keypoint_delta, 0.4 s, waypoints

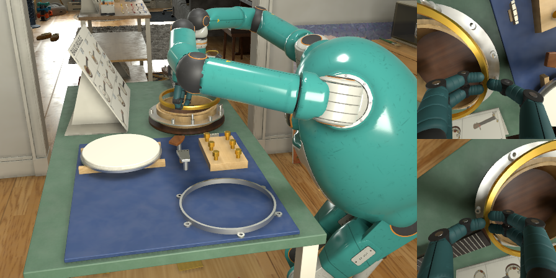R -40 487 1519, -4 100 1, -23 0 -97, 3, tips 0 -10 129, 12 10 131, -12 10 130. L -83 491 1333, -4 100 0, -24 -1 -97, 3, tips 0 9 129, 12 -12 130, -12 -11 130. Base. Camera 568, 0 41 91, 100 0 0

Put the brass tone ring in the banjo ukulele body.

R498502500499501495501501504t500509494i500492495m500493497 L498502499501500506499500497t500490492i500508496m500507496 B500500500
